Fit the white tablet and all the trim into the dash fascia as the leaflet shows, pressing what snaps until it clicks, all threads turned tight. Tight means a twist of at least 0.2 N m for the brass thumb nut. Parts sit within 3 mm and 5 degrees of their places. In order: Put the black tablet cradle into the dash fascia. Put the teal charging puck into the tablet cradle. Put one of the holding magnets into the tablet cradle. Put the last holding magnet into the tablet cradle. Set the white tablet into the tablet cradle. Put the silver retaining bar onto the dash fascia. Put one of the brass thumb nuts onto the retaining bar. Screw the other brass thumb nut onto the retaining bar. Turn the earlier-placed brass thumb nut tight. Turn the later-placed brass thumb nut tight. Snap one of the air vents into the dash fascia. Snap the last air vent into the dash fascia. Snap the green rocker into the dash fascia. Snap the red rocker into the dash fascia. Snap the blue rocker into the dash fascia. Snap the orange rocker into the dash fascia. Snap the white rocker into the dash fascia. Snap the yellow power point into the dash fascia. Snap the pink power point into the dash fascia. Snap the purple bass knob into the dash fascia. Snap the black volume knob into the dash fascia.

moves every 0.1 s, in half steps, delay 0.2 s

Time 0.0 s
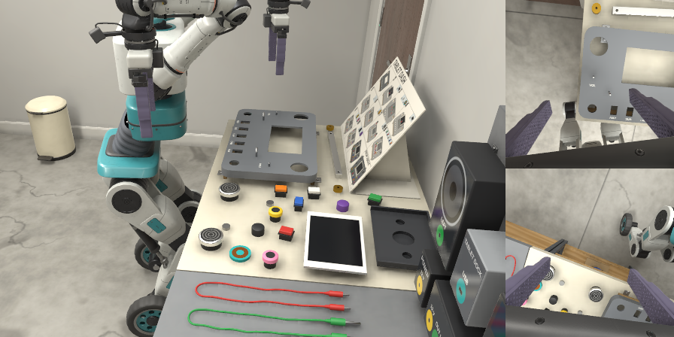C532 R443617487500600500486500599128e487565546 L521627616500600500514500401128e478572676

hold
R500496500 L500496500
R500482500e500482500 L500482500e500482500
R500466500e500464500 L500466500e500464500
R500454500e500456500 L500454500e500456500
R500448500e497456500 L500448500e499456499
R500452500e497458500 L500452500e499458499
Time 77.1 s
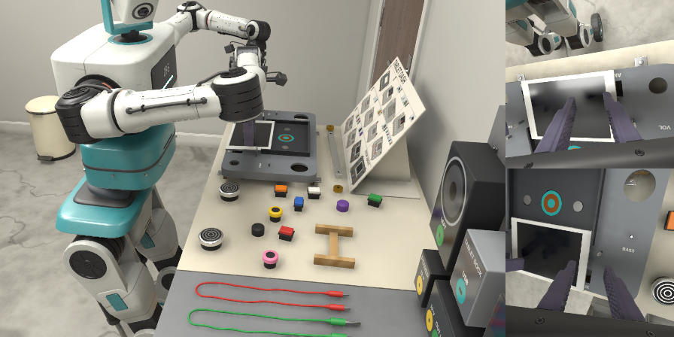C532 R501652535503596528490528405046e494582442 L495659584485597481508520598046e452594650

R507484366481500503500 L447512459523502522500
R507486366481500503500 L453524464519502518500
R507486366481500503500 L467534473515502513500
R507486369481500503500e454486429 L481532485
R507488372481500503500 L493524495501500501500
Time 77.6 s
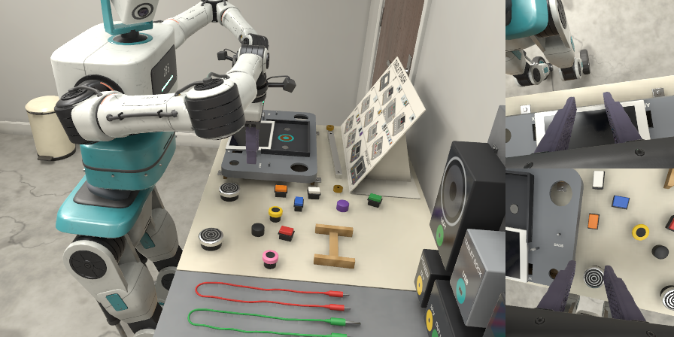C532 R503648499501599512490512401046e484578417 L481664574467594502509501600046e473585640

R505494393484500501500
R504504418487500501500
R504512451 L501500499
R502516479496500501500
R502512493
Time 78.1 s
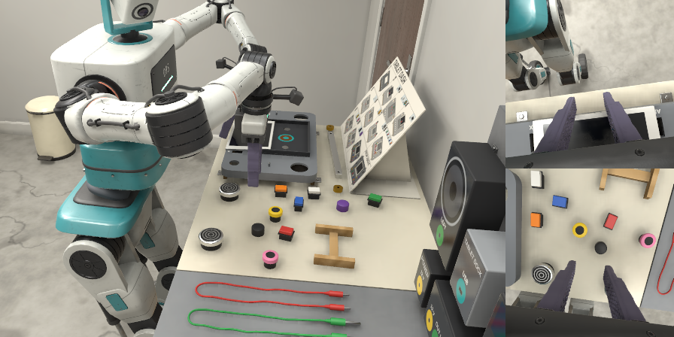C532 R504647473500600501490501401046e474578404 L480667574466594503509500600046e475585639

hold
hold
hold
L508500500
L518500499
L530500497
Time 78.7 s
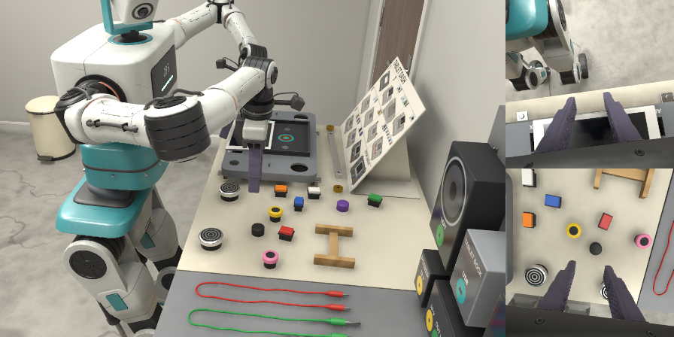C532 R504648472499600500490500401046e474579404 L481667574466594503509500600046e475585639

L541500498
L550500498500500500500
L555500495
L555500495
L554498497
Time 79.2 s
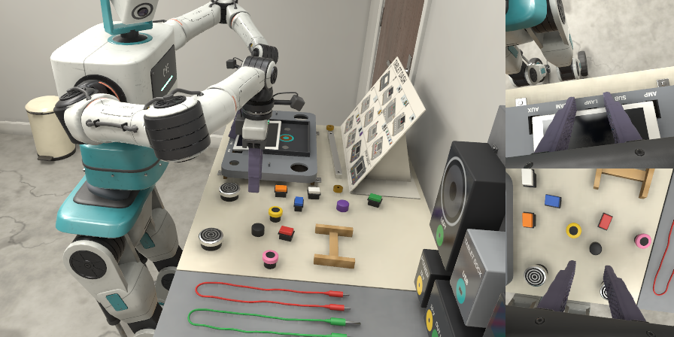C532 R504648472500600500490500401046e474579404 L491667573465594503509500600046e481585634

L554498497500502500500e525488474
L551500497e524490476
L541502498
L528502498
L521502500
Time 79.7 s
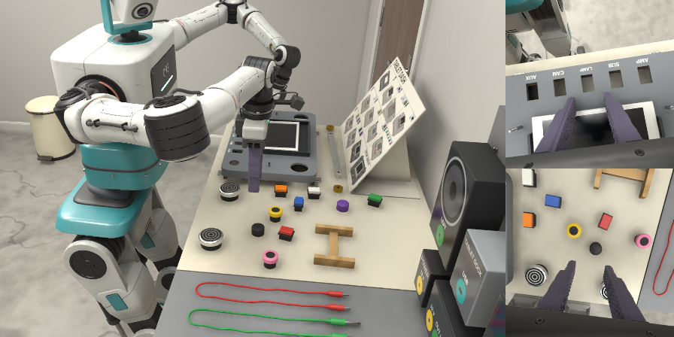C532 R504648472500600500490500401046e474579404 L505666572464593503510500599046e487583628

L518502499
R500500500
hold
hold
L503482500501496499488
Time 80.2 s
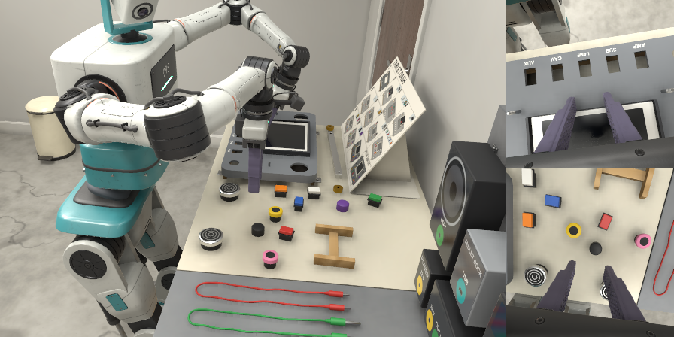C532 R504648472499600500490500401046e474579404 L509666571465594503510500599046e488583627

L514464501503490497500
L544458503510468491500
L576464506519442485500
L597478509521426484500
L607494510519418480500e521482467
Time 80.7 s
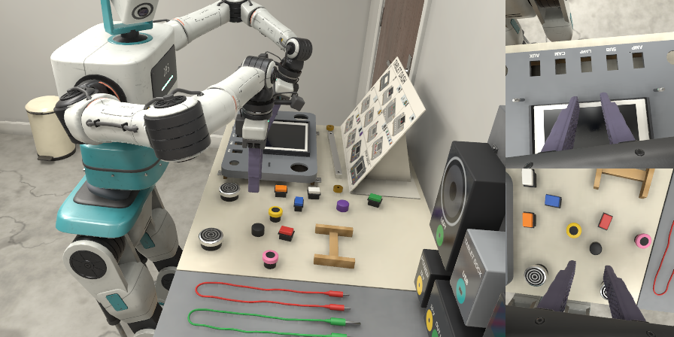C532 R504648472499600500490500401046e474579404 L516659572470595503492494599034e489579625

L610502511518416478500
L611502509515416478500
L611504509511414479500
L609508509509414481500
L600524509507420480500
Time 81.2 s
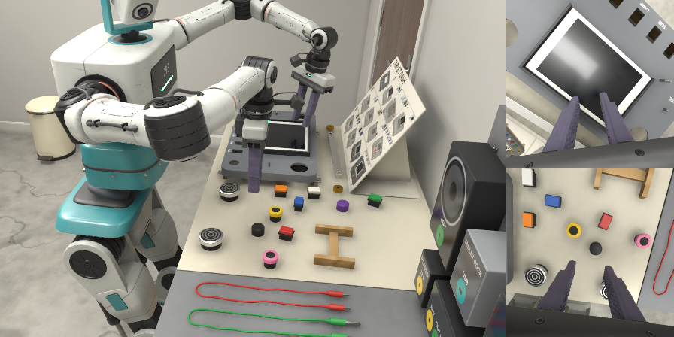C532 R504648472500600500490500401046e474579404 L546657574486599501422488561034e495577615

L587544507504432483500
L556556505501458489500
L527558503500480494500
L508544500
L503524500500500497500
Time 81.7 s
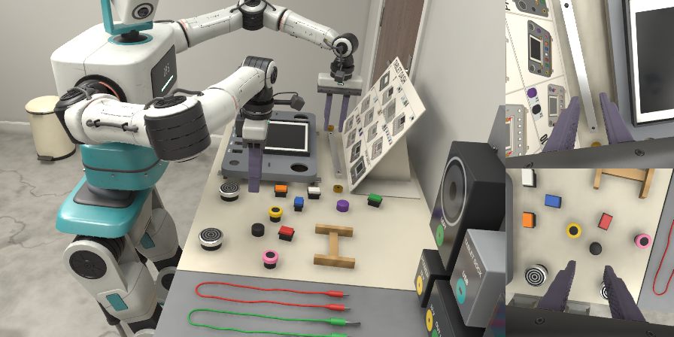C532 R504648472499600500490500401046e474579404 L568669576498600500400498505034e502584606

L499510501
L499504501
hold
hold
L500516500
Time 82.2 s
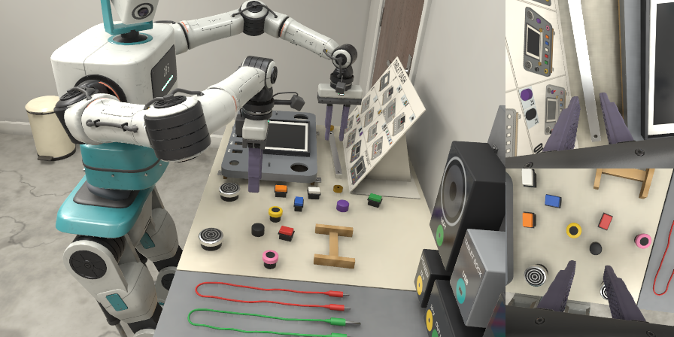C532 R504648472499600500490500401046e474579404 L568672576500600500400500505034e502586606

L500532500
L500534500
L500526500
L500514500
hold
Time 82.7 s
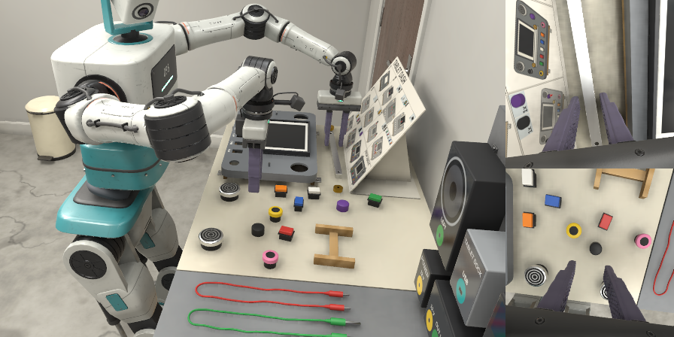C532 R504648472499600500490500401046e474579404 L568678576500600500400500505034e503589606

hold
hold
L500500500500500500467
hold
hold
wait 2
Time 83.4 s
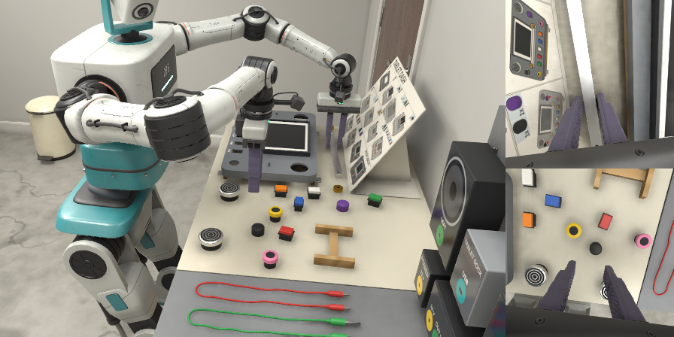C532 R504648472499600500490500401046e474579404 L568679576500600500400500505019e503589606

hold
L500488500
L500470500e494474500
L494444500e490462507
L484420501
L460416504500500500500
L428428504500502500500
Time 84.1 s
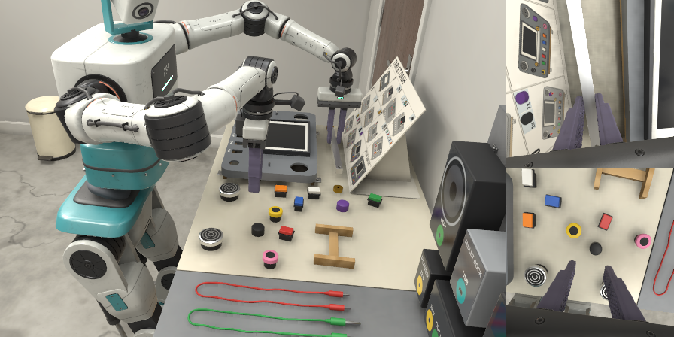C532 R504648472499600500490500401046e474579404 L567670576500600500400500505018e501582607

L401444507e440474579
L385456510499502501500
L379464510499504501500
L376468510
L376472510500502503500
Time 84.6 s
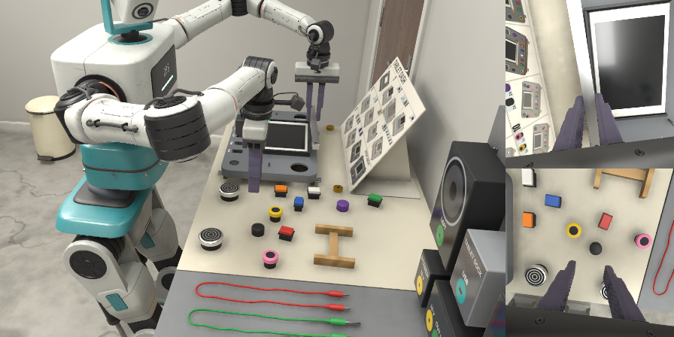C532 R504648472499600500490500401046e474579404 L544654579502600500400502507018e483574628

L379478510
L399498508498502504500e444518540
L430530504e466524525
L462544503500502503500e487530515
L483536502e498524507
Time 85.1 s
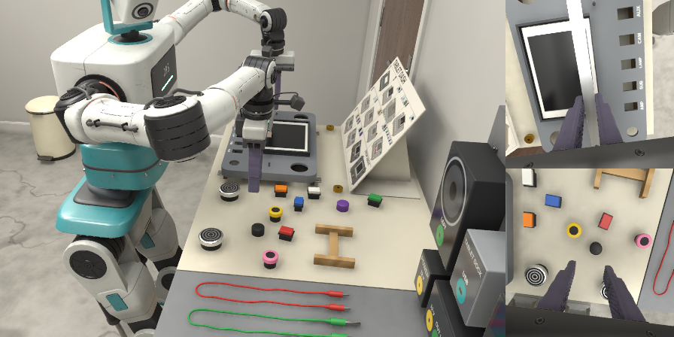C532 R504648472499600500490500401046e474579404 L512651581501600500400501509018e467578642

L494520500e501516504
hold
hold
hold
L501508501499500501500
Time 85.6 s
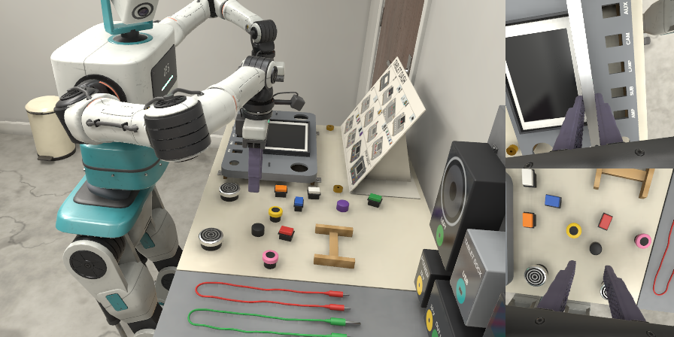C532 R504648472499600500490500401046e474579404 L510657581500600500400500510018e467582643

L503516500
L503518500
L500514500
hold
hold
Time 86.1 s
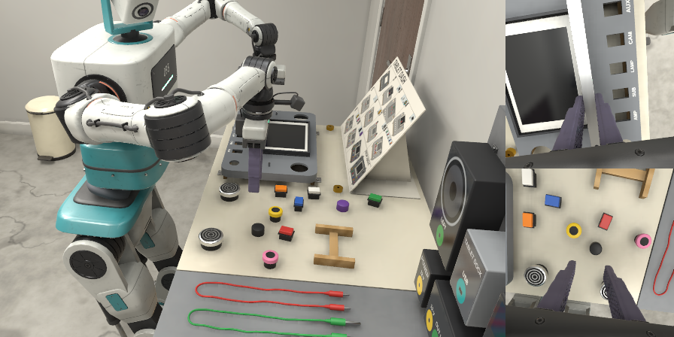C532 R504648472499600500490500401046e474579404 L510660582500600500400500510018e467583643

hold
L500502500
L500506500
L500510500
L499510499
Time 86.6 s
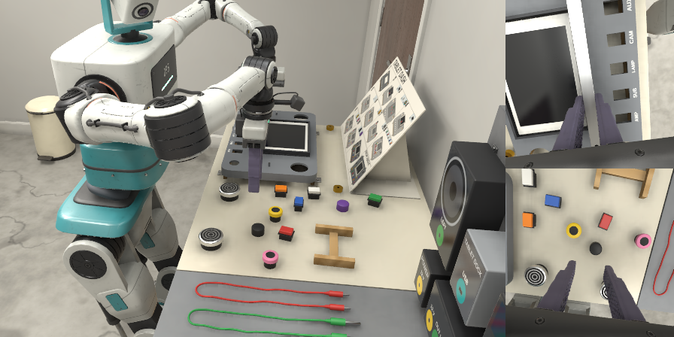C532 R504648472499600500490500401046e474579404 L510661582500600500400500510018e467584643

L499506499
L499502499
L501500499
L503500500
L501500501
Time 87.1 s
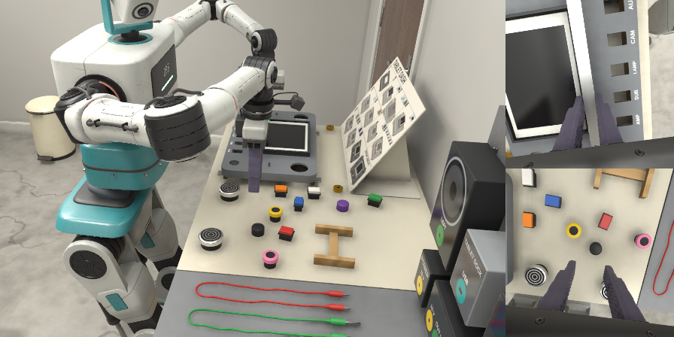C532 R504648472499600500490500401046e474579404 L510663581500600500400500510018e468584643

hold
L500500500
L499502499
L499506499
L500510500
L500510500
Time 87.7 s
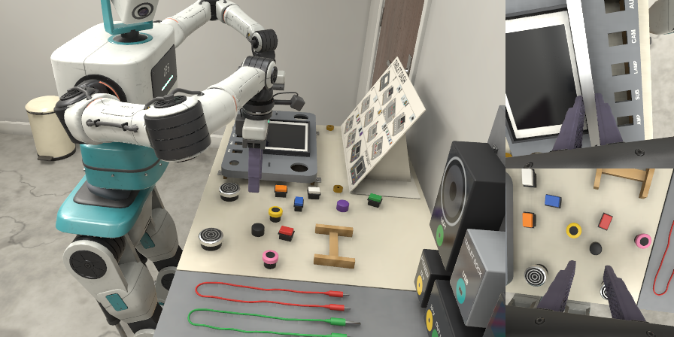C532 R504648472499600500490500401046e474579404 L510664582500600500400500510018e468584643

L500506500
hold
hold
L500500500500500500522
hold
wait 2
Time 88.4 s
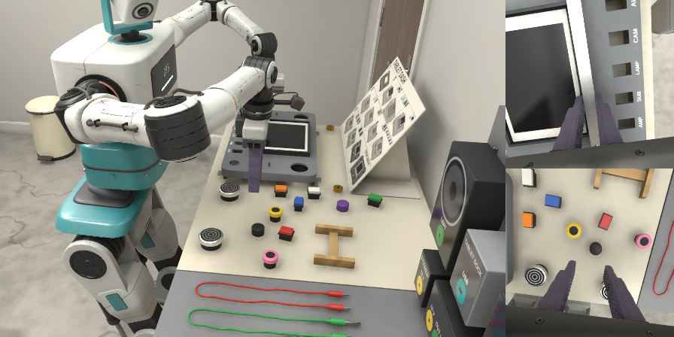C532 R504648472499600500490500401046e474579404 L510666582500600500400500510018e468585642

hold
hold
hold
L502490496500502500500
L508474490500504500500
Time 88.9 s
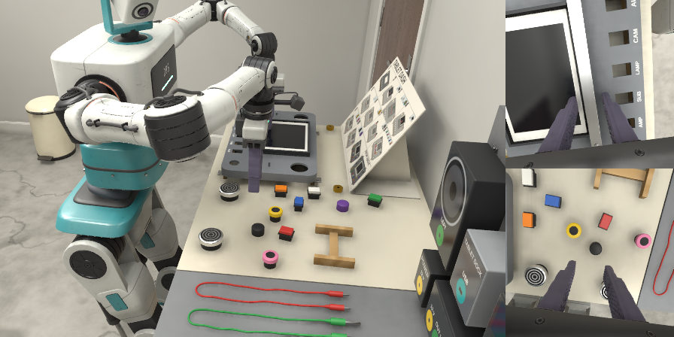C532 R504648472499600500490500401046e474579404 L510666582500600500400500510040e468585643

L525468469500514500500
L549474439500528500500e565458446
L567486417500538500500
L575496407500542500500
L575502404500544500500
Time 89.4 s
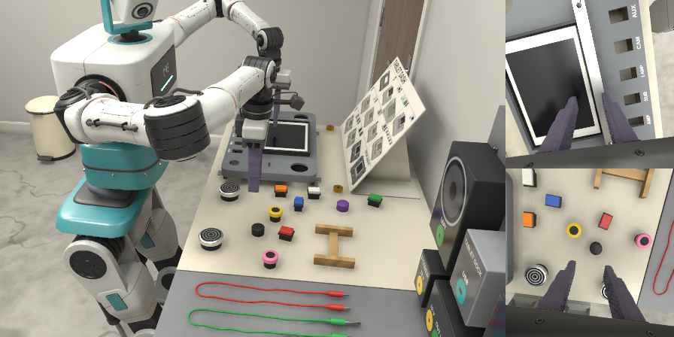C532 R504648472499600500490500401046e474579404 L520659569500600500404500529040e481577631

L578504404499544499500
L578504404499544499500
L578504404499544499500
L579504403499544499500
L581504405499544499500
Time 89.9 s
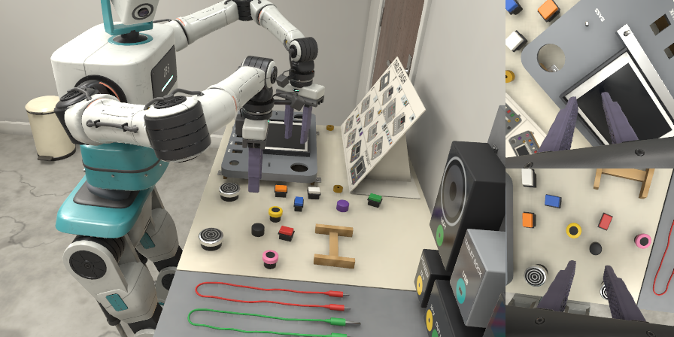C532 R504648472500600500490500401046e474579404 L539660545499600501422499563040e501578603

L576510409499544499500
L572520413499540496500
L558534433499532496500
L539550459500520497500
L521550481500510497500
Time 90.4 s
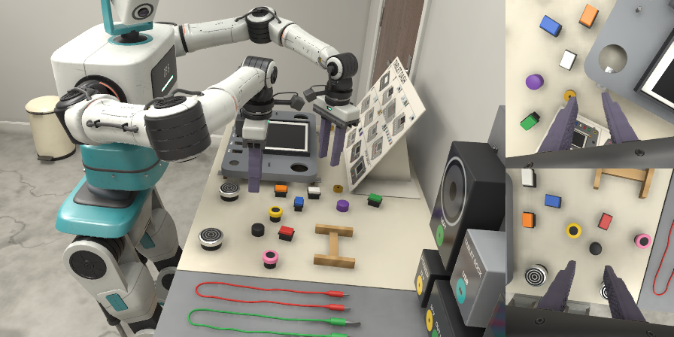C532 R504648472500600500490500401046e474579404 L560664518499600500455499589040e509588571

L510536496
L504518502
hold
hold
hold
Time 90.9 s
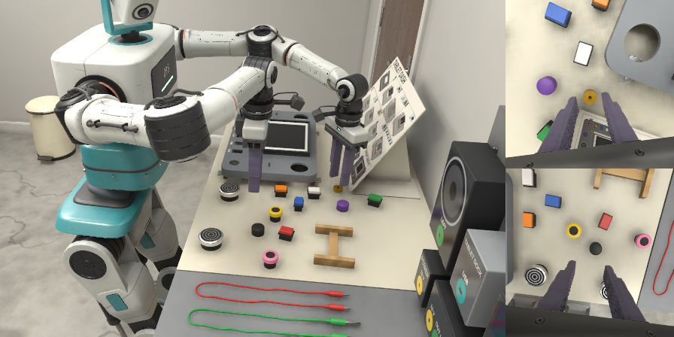C532 R504648472499600500490500401046e474579404 L562672515500600500459499591040e509594566

hold
L503502500500498500500
L503518500500488500500
L501534501499480501500
L501536501499486501500
L501528501500494500500
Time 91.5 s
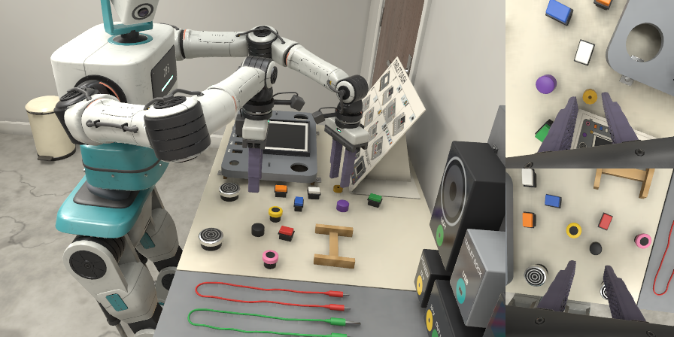C532 R504648472499600500490500401046e474579404 L563675515500600500454500589040e509596566

L500514500
hold
L500502500
hold
L500500500500500500460
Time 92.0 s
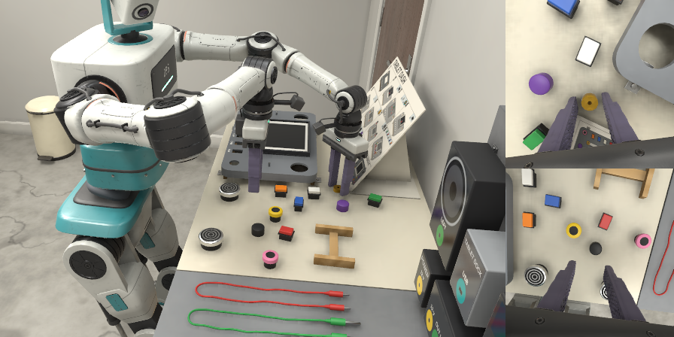C532 R504648472499600500490500401046e474579404 L563680515500600500449500586040e509598565

hold
hold
hold
hold
hold
L500496500
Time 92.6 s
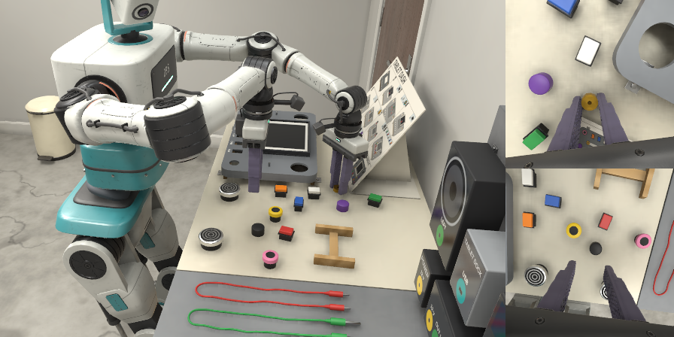C532 R504648472499600500490500401046e474579404 L563680516500600500449500586026e509598565

L500480500
L496460501
L480438508
L461424517e496436555
L436432528e493432572
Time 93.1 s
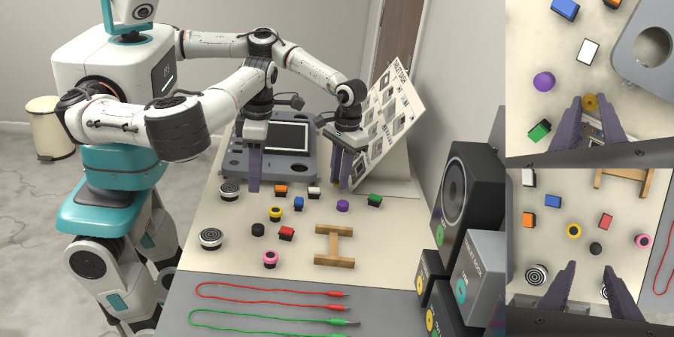C532 R504648472499600500490500401046e474579404 L561672516500600500449500586026e509592569

L413450539
L397462545
L392464548
L390466546
L390468546
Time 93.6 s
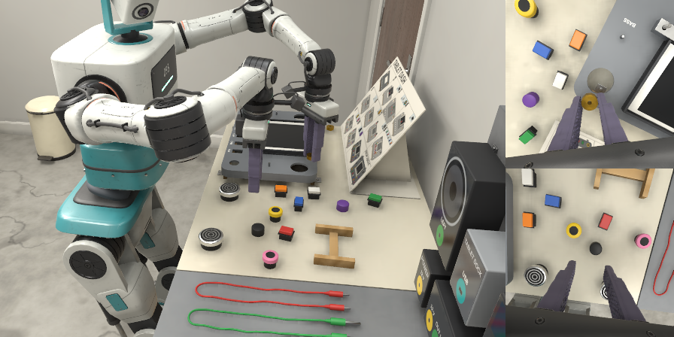C532 R504648472499600500490500401046e474579404 L538657527501600499449501586026e504576593

L392470548
L395476545
L416502536
L444526524e486502526
L470532511e497504508
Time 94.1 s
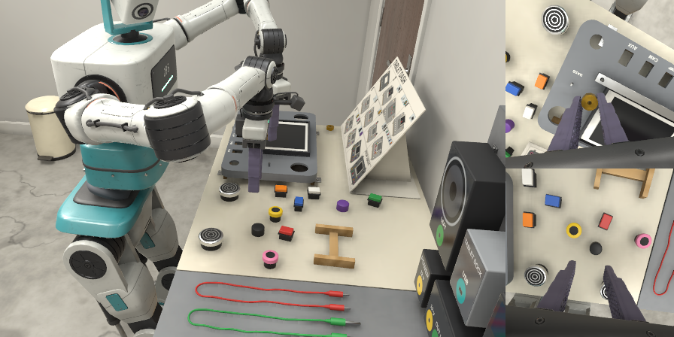C532 R504648472499600500490500401046e474579404 L509653540500600500449501586026e495571612

L490524504
L499514501
hold
L500500500
hold
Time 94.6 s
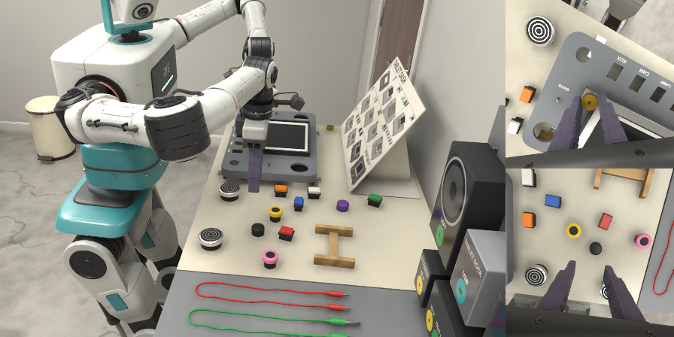C532 R504648472499600500490500401046e474579404 L506657541500600500449500586026e495572613

hold
L500508500
L500518500
L500520500
L500516500
L500512500
L500510500
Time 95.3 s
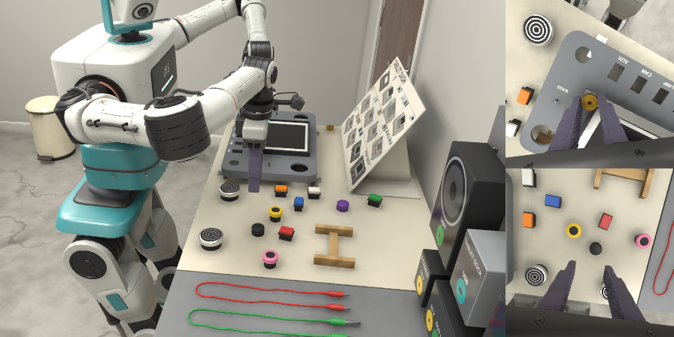C532 R504648472499600500490500401046e474579404 L506661541499600500449500586026e495573612

L500506500
hold
hold
L500500500501500499514
hold
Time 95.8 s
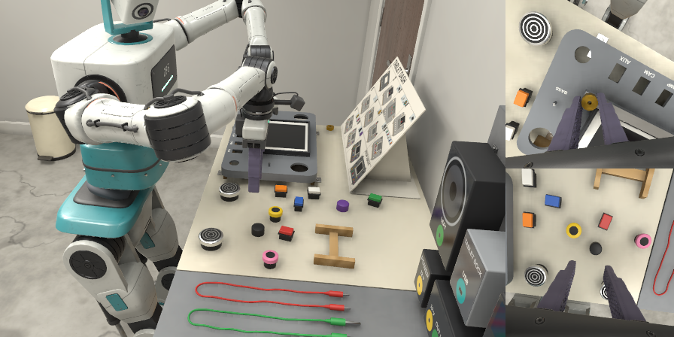C532 R504648472499600500490500401046e474579404 L506662541500600500449500586026e496574612

hold
hold
hold
hold
L503494503
L507478507500498500500
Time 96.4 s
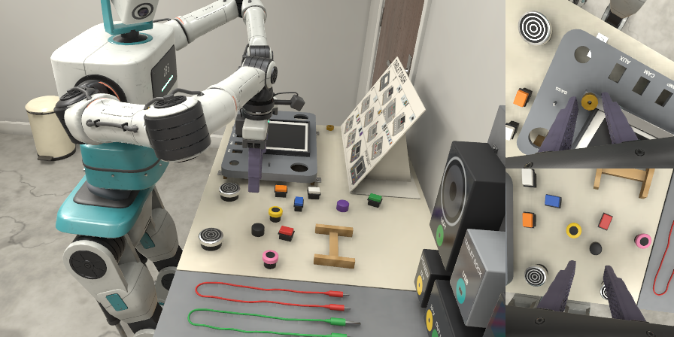C532 R504648472499600500490500401046e474579404 L506662541500600501449500586040e496574612

L522468524500490500500
L547474552500480500500
L567486574500472500500
L575498585500468500500
L578504588500468500500e473514538
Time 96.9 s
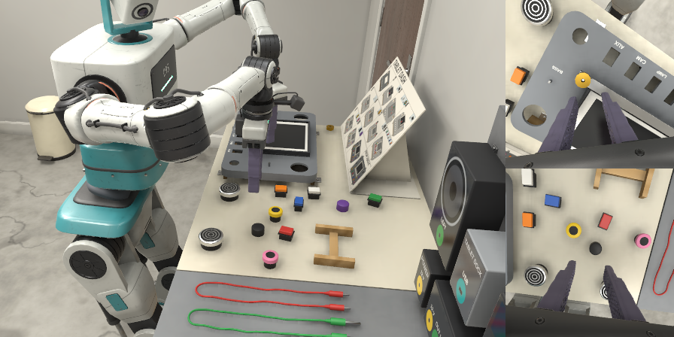C532 R504648472499600500490500401046e474579404 L516657551500600500438500578040e491574620

L581506589500466500500
L582506590501466499500
L581508591501466499500
L581508591501466499500
L581508589501466499500
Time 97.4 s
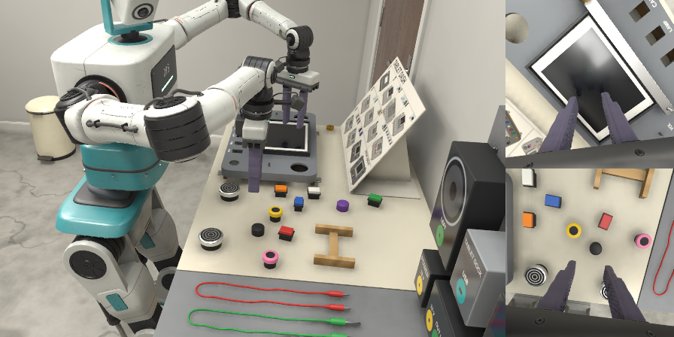C532 R504648472499600500490500401046e474579404 L538658576499600500416500554040e486579628

L581508589501466499500
L582506590501466499500e522508480
L581510586501468499500e530510470
L577520578503470497500
L564536567503474497500
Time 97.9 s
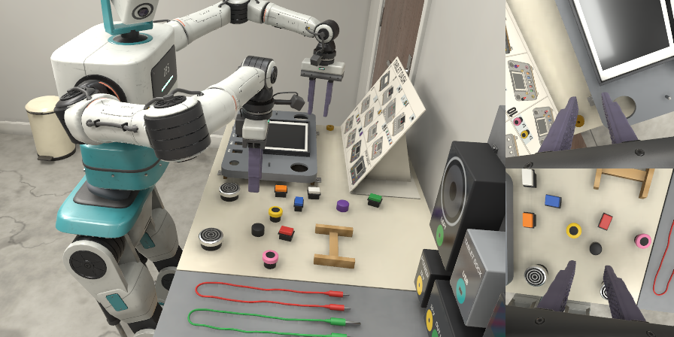C532 R504648472500600500490500401046e474579404 L561660601499600499403499524040e490583624

L543550542501484499500
L523550519501492499500
L510536505
L504520499
hold
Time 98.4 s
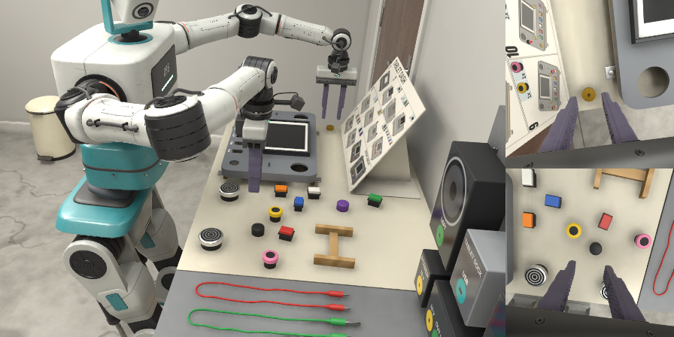C532 R504648472499600500490500401046e474579404 L571671612499600500401499510040e497591617

L501502499
hold
hold
L500518500499488499500
L497536500499478499500
L497538500500484500500
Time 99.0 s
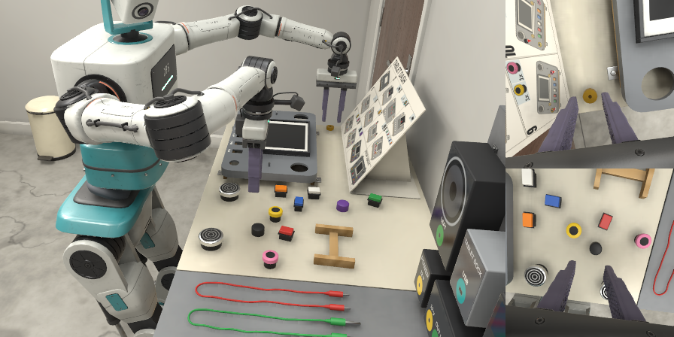C532 R504648472499600500490500401046e474579404 L571674611500600500400500507040e497592617

L500528500500494500500
L501514499
hold
hold
hold
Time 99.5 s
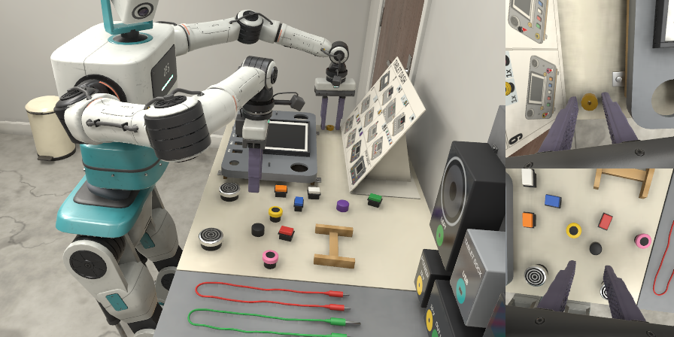C532 R504648472499600500490500401046e474579404 L571680611500600500400500499040e498595617

R500500500500500500494 L500500500500500500460
hold
hold
hold
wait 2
R500496506500492500500 L500488500
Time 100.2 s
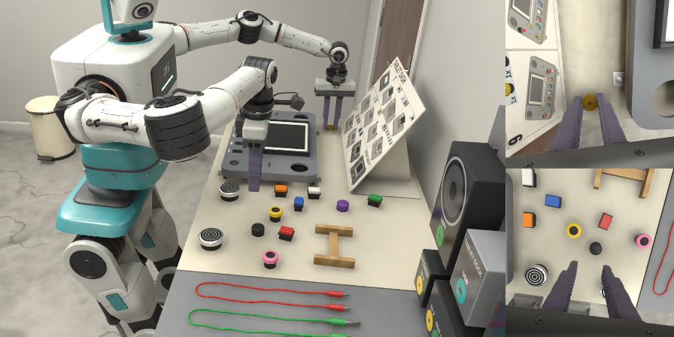C532 R504648472499600500490500401040e474579404 L571680611500600500400500499024e498595617

R501490516500476500500 L500468500
R502488526500452500500 L494444500500498500500
R500492538500430500500 L485424498500494500500
R499496547500418500500 L459418494500488500500
R501500551500412500500e529502538 L427428488500480500500
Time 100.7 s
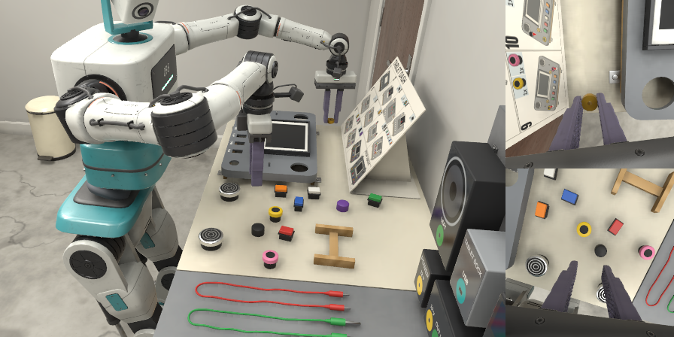C532 R505646478499600500524500403040e478579408 L569669611501600500400501497024e495589620

R501502551500410500500e529502541 L400446486499472501500e422458569
R501504551500410500500e528508542 L383460482498468504500e416476568
R502506550501410499500e526512541 L378466479498466504500e416498563
R502506550501408499500e524512541 L376466480498464504500e414506557
R501504551500408500500e524510544 L376470480498464504500
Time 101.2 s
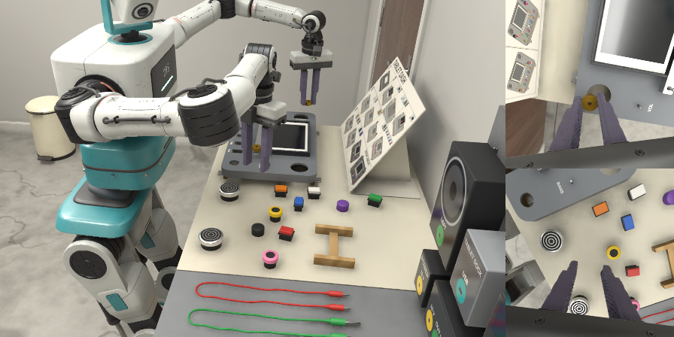C532 R505647493500600499593500463040e486581420 L539653606501600500405501468024e474581638

R501504551500410500500 L379476480500466503500
R502504550500410500500 L397500485500472503500
R502504550501410501500 L430532488498480504500
R502504550501410501500 L461544493498488504500
R502506550500408500500 L483536496
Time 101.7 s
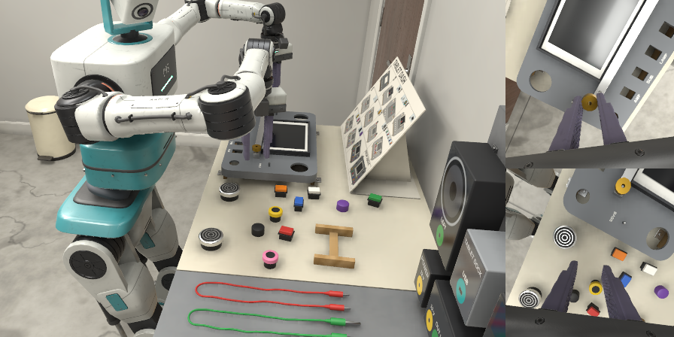C532 R505648506500600499592501540040e493584433 L514652603501600500416501446024e455589649

R501504551501408499500 L494522500
R501504551501410499500
R502504550500410500500
R502504550500408500500
R501504551501408499500
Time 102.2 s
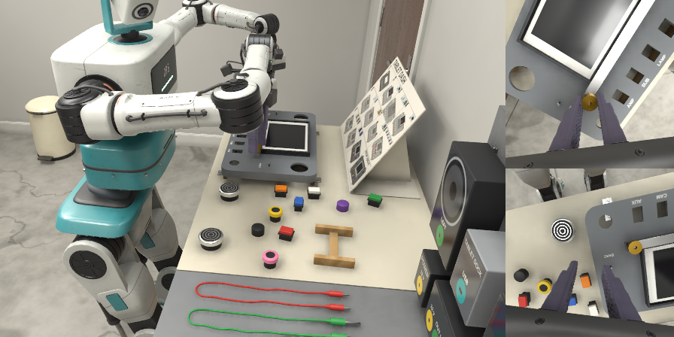C532 R506649520500600499528501596040e496587446 L512657602500600500417500444024e453591650

R501504551501410499500
R502506550500410500500
R501510548500410500500
R501516545500418500500
R501522540501430499500
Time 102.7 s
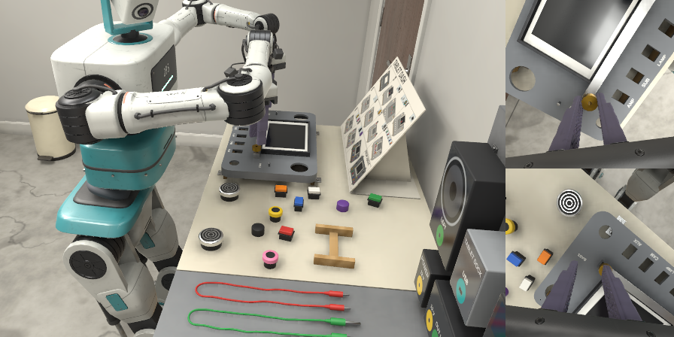C532 R506651534500600499444500583040e497590460 L512657602500600500417500445024e453591650

R500524527501448499500
R501520513500472500500
R500514506500490500500
R500506503
hold
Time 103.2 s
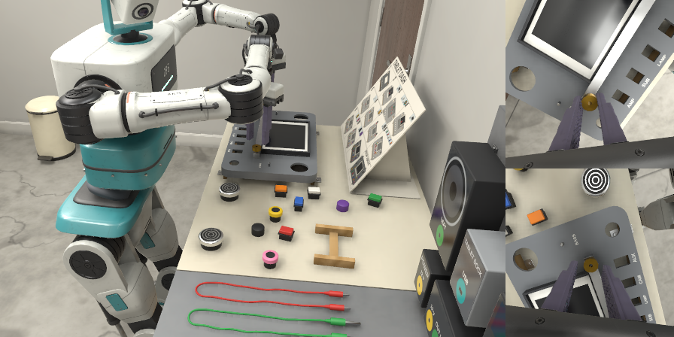C532 R506657541500600500416500554040e496593466 L512657602500600500417500445024e453591650

hold
L500510500
L500520500
L500522500
L500518500
L501514499
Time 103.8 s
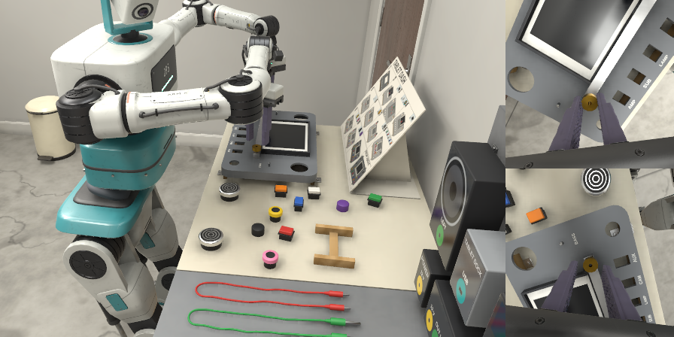C532 R506657541500600500416500554040e496593466 L512660602500600500417500445024e454592650

L500512500
hold
hold
R499516499500484500500
R499530499500470500500
